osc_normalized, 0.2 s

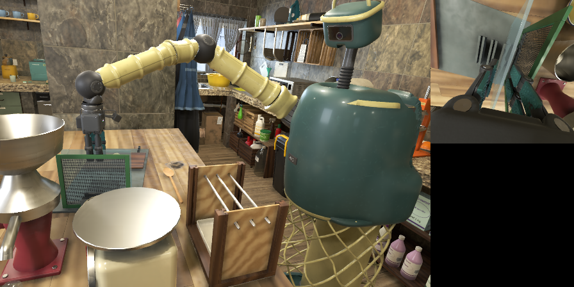R 912 -65 191, 0 0 -100, 7 100 0, 28. Base. Camera 744 831 557, -25 -91 -34, -97 24 8

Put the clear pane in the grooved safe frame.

[0.003, -0.002, -0.039, 0.000, 0.000, 0.000, 0.50, 0.000, 0.000, 0.000]
